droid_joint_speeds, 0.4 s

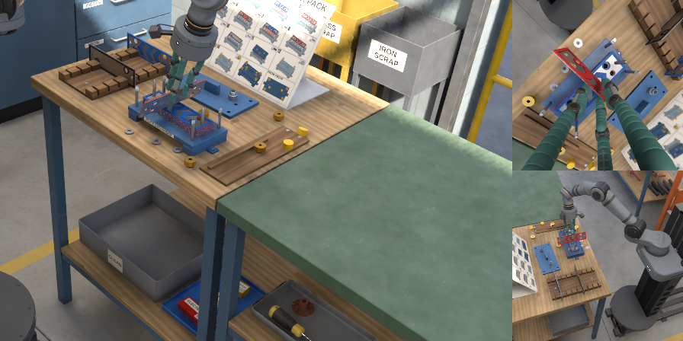R joints 36 12 51 73 -11 83 -77, 495 -338 967, -1 30 -95, 0 95 30, 30. Torso joints 819. Base. Camera -554 -1477 1812, 64 52 -57, 68 -73 10

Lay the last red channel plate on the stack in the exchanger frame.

[-0.32, 0.22, -0.24, 0.64, 0.06, -0.93, 0.48, 0.77, 0.000, 0.000, 0.000, 0.000]
